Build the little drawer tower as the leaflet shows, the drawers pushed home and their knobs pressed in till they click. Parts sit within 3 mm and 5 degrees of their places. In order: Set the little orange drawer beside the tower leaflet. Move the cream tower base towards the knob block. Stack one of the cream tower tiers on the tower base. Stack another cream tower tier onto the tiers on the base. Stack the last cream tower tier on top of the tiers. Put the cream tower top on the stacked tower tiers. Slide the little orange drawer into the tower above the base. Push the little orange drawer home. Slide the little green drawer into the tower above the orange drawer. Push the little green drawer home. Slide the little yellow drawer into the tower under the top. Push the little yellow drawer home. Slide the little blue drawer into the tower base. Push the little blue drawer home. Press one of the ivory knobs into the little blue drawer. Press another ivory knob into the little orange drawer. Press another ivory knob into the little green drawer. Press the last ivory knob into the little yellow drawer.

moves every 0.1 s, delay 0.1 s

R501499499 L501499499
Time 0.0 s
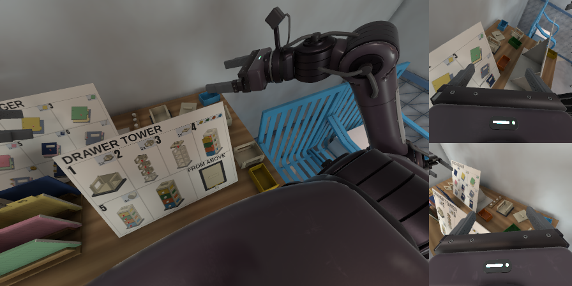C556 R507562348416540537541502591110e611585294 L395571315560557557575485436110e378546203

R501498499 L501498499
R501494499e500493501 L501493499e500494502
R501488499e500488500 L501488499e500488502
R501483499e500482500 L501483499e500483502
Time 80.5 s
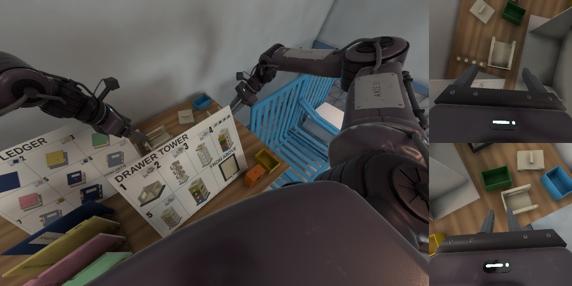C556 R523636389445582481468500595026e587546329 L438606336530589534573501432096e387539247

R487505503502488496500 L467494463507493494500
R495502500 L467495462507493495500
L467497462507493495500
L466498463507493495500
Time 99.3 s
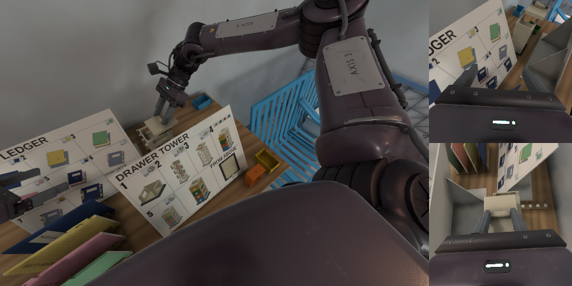C556 R457605348450575456435501576043e557528335 L396602293530561573592500462096e391550168

R485505497
R495507499
R500508500
R502508499
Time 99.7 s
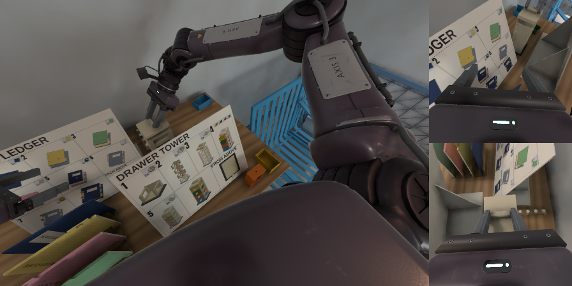C556 R449608347449575457436501576043e550531336 L396602293530561573592500462096e391550168

R502506499
R502505499
R501505500
R501503500
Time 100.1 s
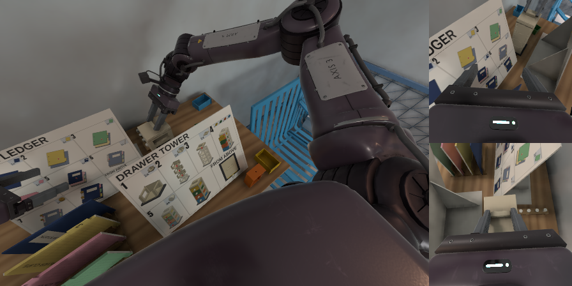C556 R449612347449575457436501576043e550532336 L396602293530561573592500462096e391550168

hold
hold
R502500499500500500519
hold
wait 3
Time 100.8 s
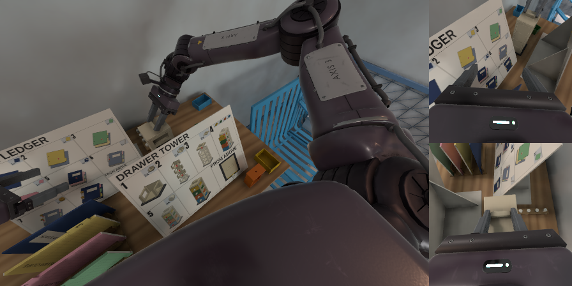C556 R449612347449575457436500576043e550533336 L396602293530561573592500462096e391550168

hold
hold
hold
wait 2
R503491501 L501492497498497499482
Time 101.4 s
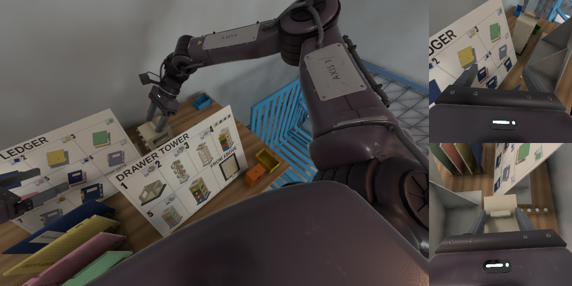C556 R449612347449575457436501576062e549533336 L396602293530561573592500462096e391550168

R506481503 L501484494495493498500
R514474504500502500500 L501475490492489498500
R522472505500505501500 L501469488491487497500
R533475506499509502500 L501467488490486497500
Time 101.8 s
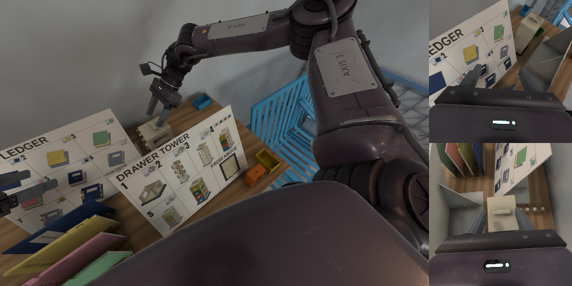C556 R453604348448575458437500578062e553529336 L396594290523567571596494474078e393550167

R542480506498512502500 L501468488490486497500
R546483507499513502500 L501474491492489497500
R547483507499514502500 L501482494494492498500
R547484507498514503500 L500491496
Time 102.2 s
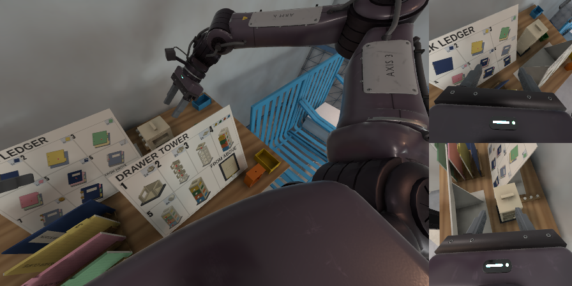C556 R470595352439572468453500588062e574528332 L395582286514575565599488493078e391550168

R547485507499514503500 L501496498499499500500
R547486506499514502500
R548486506499514502500
R549488508499514502500
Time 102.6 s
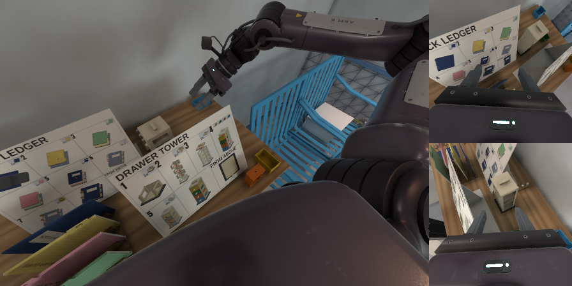C556 R491589355430569481474500596062e598533321 L395581286513576564599487496078e390550170

R549490508499514502500
R549492508499514502500
R550493508500515503500
R550494508500515503500 L500500499
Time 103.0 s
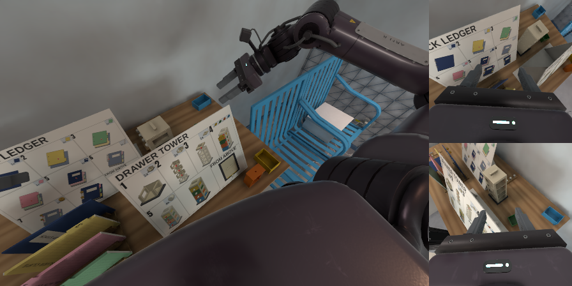C556 R512585358425566497495500600062e614545306 L395581286513576564599487496078e389550170

R550495508500514502500
R547496508500514502500
R543496507500513502500e506525477
R532497505500509501500
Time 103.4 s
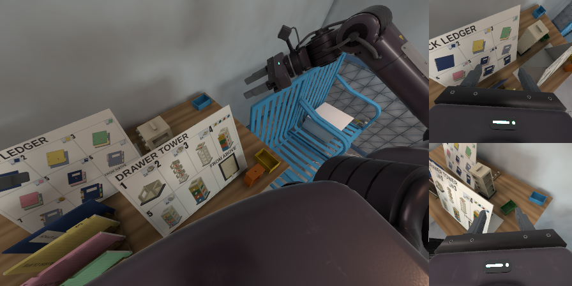C556 R533583362423562514518500598062e621559290 L395581286512576564599487496078e389550170

R521498504500506500500
R510499502
R503499500500501500500
hold
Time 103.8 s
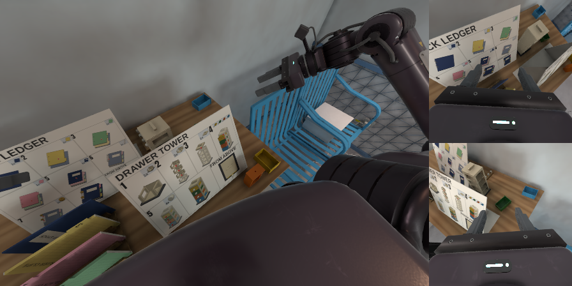C556 R541582363424562520525500597062e622565285 L395581286512576564599487496078e389549170

hold
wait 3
R499499499
hold
hold
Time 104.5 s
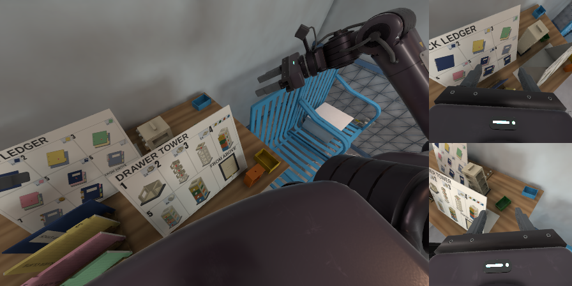C556 R540582363424562520525500597062e622565285 L395581286512576564599487496078e389549170

hold
B499498497
B498493488
B496486475
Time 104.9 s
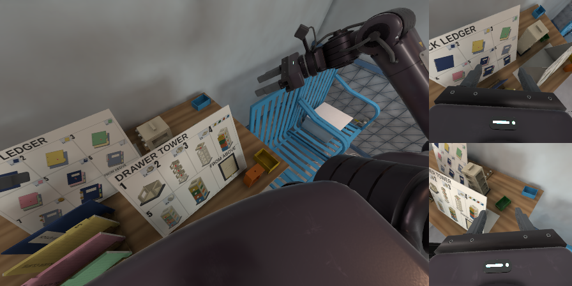C556 R541582363424562520525500597062e622565286 L395581286513576564599487496078e390549170

B493478462
B490471450
B488466441
B486462434
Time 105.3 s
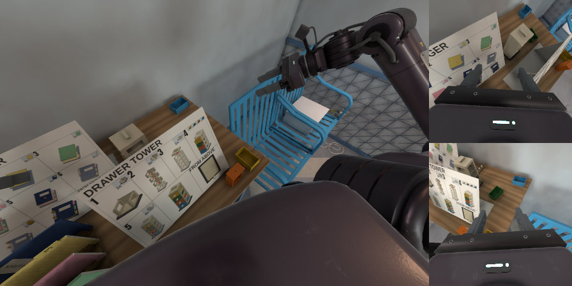C556 R541582363424562520525500597062e620565287 L395581286513576564599487496078e390549167

B484460428
B484459426
B484459426
R500499498 B485460430
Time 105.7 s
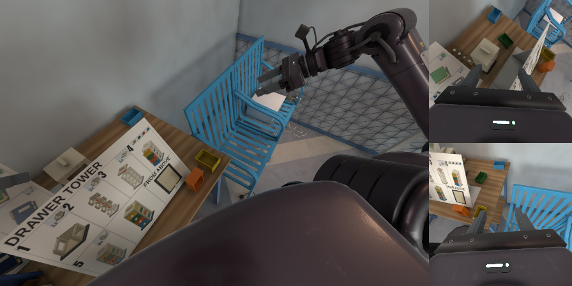C556 R541582363424562520525500597062e618565287 L395581286513576564599487496078e389550166

B486462434
B488467441
B490473450
B493479462
